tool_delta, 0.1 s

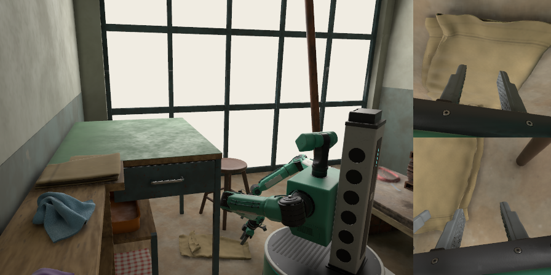R 257 1062 1942, -46 87 -14, -2 15 99, 50. L 244 1144 1763, -42 90 10, -10 7 -99, 44. Base. Camera 1225, 0 25 97, 100 -1 0

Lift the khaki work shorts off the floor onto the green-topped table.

R500500499500500500500 L500500499500500500500 B529488500
